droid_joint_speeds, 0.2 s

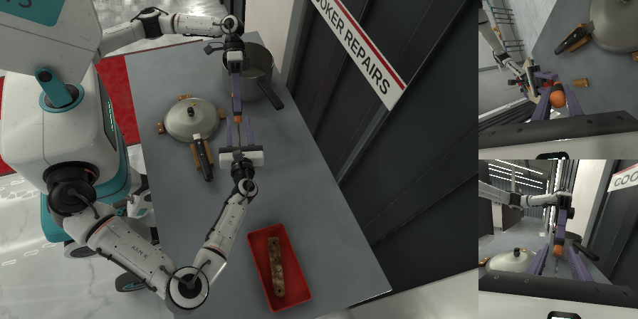R joints 71 53 -89 102 0 27 -110, 504 -15 163, 24 97 -7, 97 -23 3, 48. L joints 78 33 -68 74 -54 77 -158, 515 23 177, -18 -81 -56, 17 54 -83, 29. Torso joints 268. Base. Camera 301 -604 971, 17 48 -86, 95 -30 2

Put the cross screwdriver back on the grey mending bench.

[0.00, -0.07, 0.01, -0.02, -0.01, -0.05, 0.01, 0.63, 0.00, 0.00, 0.00, 0.00, 0.00, 0.00, 0.00, 0.85, -0.002, 0.000, 0.000, 0.00]
